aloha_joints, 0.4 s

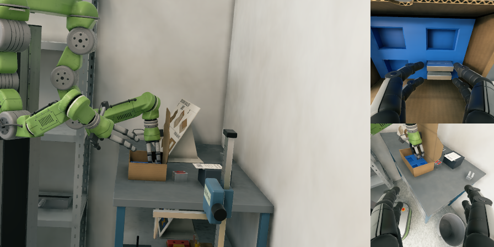R joints 9 -16 41 92 111 -137 64, 446 -46 196, 9 82 -57, 99 -1 13, 126, tips 18 -74 147, 18 74 147, -18 74 147, -18 -74 147. L joints 30 -23 31 104 46 -130 -40, 367 363 48, 13 8 -99, -54 84 0, 58, tips 19 50 147, 18 -24 147, -18 -25 147, -18 54 147. Torso joints 805. Base. Camera 1371 -1410 537, -44 89 -15, 89 45 8
[0.519, -0.401, 0.547, 1.811, 0.811, -2.264, -0.698, 0.46, 0.019, 0.050, 0.147, 0.018, -0.024, 0.147, -0.018, -0.025, 0.147, -0.018, 0.054, 0.147, 0.157, -0.272, 0.709, 1.611, 1.936, -2.389, 1.115, 1.00, 0.018, -0.074, 0.147, 0.018, 0.074, 0.147, -0.018, 0.074, 0.147, -0.018, -0.074, 0.147, 0.805, 0.000, 0.000, 0.000]

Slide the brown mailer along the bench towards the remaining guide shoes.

[0.544, -0.559, 0.792, 1.913, 1.013, -2.547, -0.520, 0.46, 0.019, 0.049, 0.147, 0.018, -0.026, 0.147, -0.018, -0.026, 0.147, -0.018, 0.036, 0.147, 0.157, -0.275, 0.710, 1.613, 1.937, -2.390, 1.117, 1.00, 0.018, -0.074, 0.147, 0.018, 0.074, 0.147, -0.018, 0.074, 0.147, -0.018, -0.074, 0.147, 0.805, 0.000, 0.000, 0.000]
